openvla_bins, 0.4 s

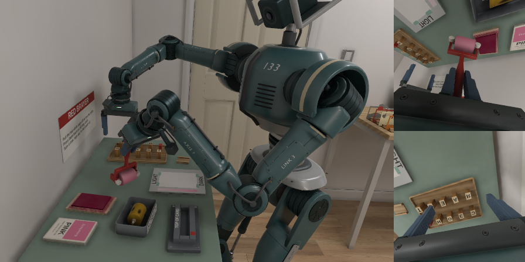R -277 7 1047, -7 93 37, -100 -8 2, 110. L -190 52 787, -55 52 65, -63 25 -73, 18. Base. Camera 520, 7 -93 -37

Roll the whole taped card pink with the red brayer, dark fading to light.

128 128 128 128 128 128 255 178 129 141 124 181 149 0 128 128 128
